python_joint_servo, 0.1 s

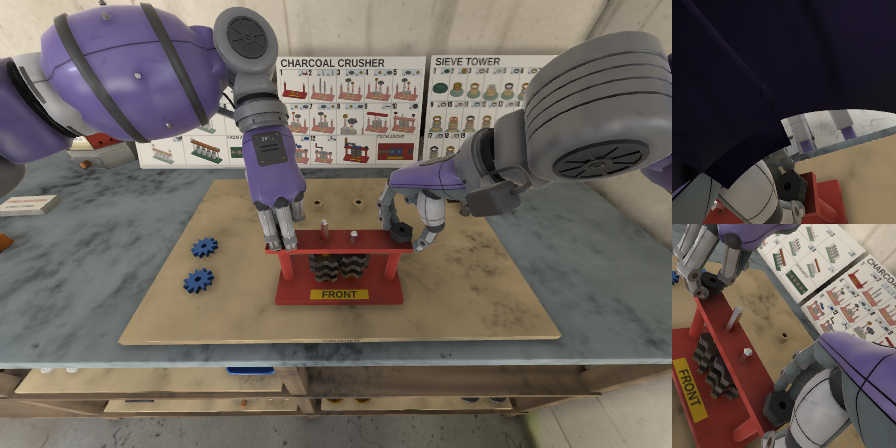R joints 150 57 -109 136 76 -58 51, 429 -102 150, 0 -1 -100, 83 55 -1, 40, tips 15 19 124, 24 74 125, 7 74 125, -10 40 66. L joints 127 32 -88 90 132 -101 -96, 428 83 152, 0 -1 -100, 94 34 0, 30, tips 16 -25 124, 24 -70 125, 5 -70 125, -10 -43 55. Torso joints 366. Base. Head 0 45. Camera 187 -1 408, 71 0 -71, 0 -100 0
right.servo_j([2.609, 0.999, -1.895, 2.375, 1.333, -1.015, 0.897])
right.gripper.move(0.040)
right.move_thumb(0.015, 0.019, 0.124)
right.move_index(0.024, 0.074, 0.125)
right.move_middle(0.007, 0.074, 0.125)
right.move_ring(-0.010, 0.040, 0.066)
left.servo_j([2.215, 0.564, -1.535, 1.573, 2.307, -1.762, -1.683])
left.gripper.move(0.030)
left.move_thumb(0.016, -0.025, 0.124)
left.move_index(0.024, -0.070, 0.125)
left.move_middle(0.005, -0.070, 0.125)
left.move_ring(-0.010, -0.043, 0.055)
torso.move(0.366)
base.move(0.000, 0.000, 0.000)
head.move(-0.001, 0.786)

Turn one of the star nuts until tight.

right.servo_j([2.559, 1.045, -1.879, 2.252, 1.649, -0.877, 0.252])
right.move_thumb(0.014, 0.018, 0.124)
left.servo_j([2.223, 0.684, -1.550, 1.672, 2.310, -1.548, -1.412])
left.gripper.move(0.041)
left.move_thumb(0.016, -0.018, 0.124)
left.move_index(0.024, -0.074, 0.125)
left.move_middle(0.005, -0.074, 0.125)
left.move_ring(-0.010, -0.042, 0.060)
torso.move(0.368)
